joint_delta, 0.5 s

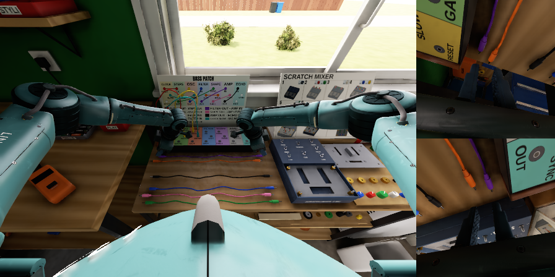R joints 88 24 -118 79 75 -87 -25, 514 -245 68, 2 -52 -86, 99 -8 7, 21. L joints 90 19 -122 77 80 -86 -21, 511 216 67, 1 52 -86, -99 -10 -7, 21. Torso joints 372. Base. Head 0 46. Camera 110 0 561, 70 0 -72, 0 -100 0

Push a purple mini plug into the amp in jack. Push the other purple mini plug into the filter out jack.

R460440474410483488435500 L454441478403488484424500 B500500500 E500499
